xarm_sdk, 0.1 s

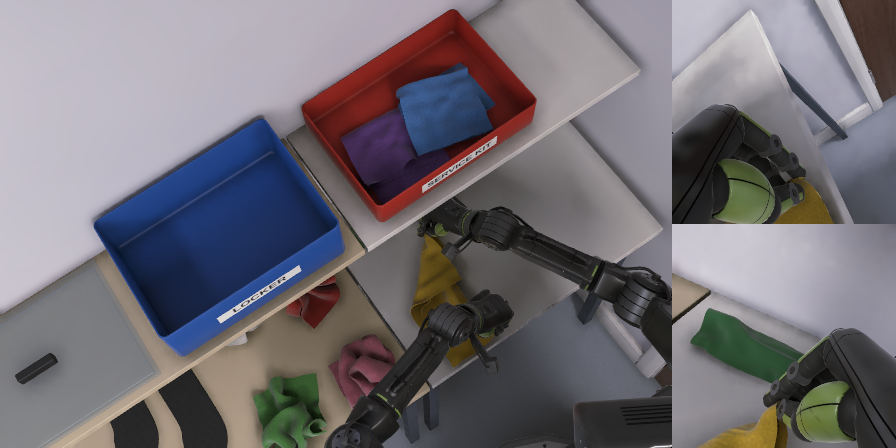R 648 -88 56, 14 34 -93, 99 0 15, 0, tips 12 49 122, 23 51 126, 3 52 126, -13 47 122, -28 49 109. L 401 -72 54, -1 4 -100, -3 100 4, 0, tips 16 -38 125, 25 -52 126, 3 -50 126, -13 -47 121, -28 -49 109. Base. Camera 50 321 1932, 36 -13 -92, -55 -83 -10
right.set_servo_cartesian([648.2, -88.3, 56.1, 170.7, -19.4, 93.3])
right.set_gripper_position(0)
right.move_thumb(11.6, 48.9, 122.2)
right.move_index(23.5, 50.6, 125.7)
right.move_middle(2.7, 51.9, 125.7)
right.move_ring(-12.6, 46.7, 122.0)
right.move_little(-27.9, 49.3, 109.2)
left.set_servo_cartesian([401.5, -72.2, 53.8, 177.6, -0.2, -178.1])
left.set_gripper_position(0)
left.move_thumb(16.4, -38.2, 124.8)
left.move_index(25.2, -52.4, 126.1)
left.move_middle(2.8, -50.4, 126.5)
left.move_ring(-12.6, -46.7, 121.5)
left.move_little(-27.9, -49.0, 108.8)
base.move(0.0, 0.0, 0.0)

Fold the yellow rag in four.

right.set_servo_cartesian([647.5, -102.5, 44.3, 172.1, -15.9, 92.9])
right.move_thumb(18.2, 72.4, 109.2)
right.move_index(19.6, 35.1, 118.2)
right.move_middle(4.8, 43.9, 121.3)
right.move_ring(-12.6, 47.1, 121.9)
right.move_little(-27.9, 50.0, 109.2)
left.set_servo_cartesian([401.1, -88.4, 42.0, 176.6, 0.0, -179.2])
left.move_thumb(19.2, -70.2, 109.8)
left.move_index(19.3, -35.0, 118.5)
left.move_middle(4.6, -40.2, 121.1)
left.move_ring(-12.6, -46.6, 121.4)
left.move_little(-27.8, -48.8, 108.7)
base.move(0.1, 0.0, 0.0)
